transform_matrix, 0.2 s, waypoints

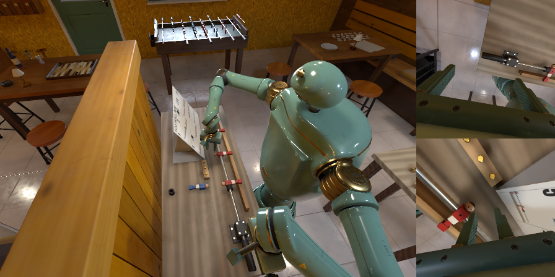R 379 -220 98, -1 -1 -100, 92 -40 0, 32. L 359 359 333, 0 0 -100, 0 -100 0, 110. Base. Camera 506 453 926, -11 -67 -74, -99 17 -1
right matrix: 0.402 0.916 -0.010 0.379 0.915 -0.402 -0.011 -0.220 -0.014 -0.004 -1.000 0.098; gripper: 0.032
left matrix: 1.000 0.001 -0.001 0.359 0.001 -1.000 0.001 0.359 -0.001 -0.001 -1.000 0.333; gripper: 0.110
base: 0.000 0.000 0.000

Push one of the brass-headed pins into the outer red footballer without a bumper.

right matrix: 0.118 0.993 -0.007 0.413 0.993 -0.118 -0.002 -0.188 -0.003 -0.007 -1.000 0.090
left matrix: 1.000 0.001 0.000 0.359 0.001 -1.000 0.000 0.359 0.000 0.000 -1.000 0.334
